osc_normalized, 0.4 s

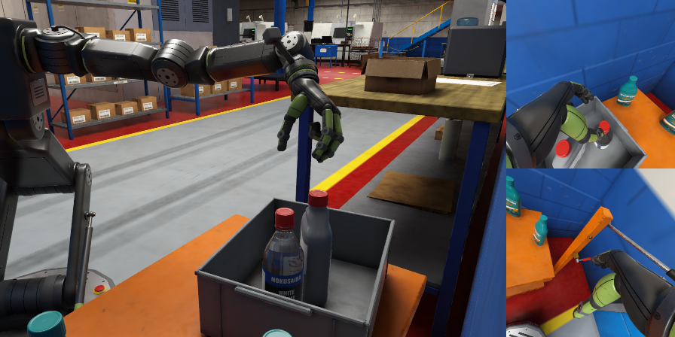R 420 75 1014, 0 0 -100, 100 0 0, 96, tips 15 -12 123, 21 106 124, 4 106 125, -13 107 122, -28 104 102. L 494 723 911, 33 -42 -84, -79 -62 0, 62, tips 15 -8 124, 24 -85 125, 6 -85 125, -10 -40 66, -21 -40 59. Camera 1094 527 1094, -93 17 -33, 18 98 0

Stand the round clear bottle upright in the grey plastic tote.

[0.000, 0.000, 0.000, 0.000, 0.000, 0.000, -1.00, 0.000, 0.000, 0.000, 0.000, 0.000, 0.000, 0.000, 0.000, 0.000, 0.000, 0.000, 0.000, 0.000, 0.000, 0.000, 0.004, -0.010, -0.004, 0.000, 0.000, 0.000, -0.29, 0.000, 0.000, 0.000, 0.000, 0.000, 0.000, 0.000, 0.000, 0.000, 0.000, 0.000, 0.000, 0.000, 0.000, 0.000]
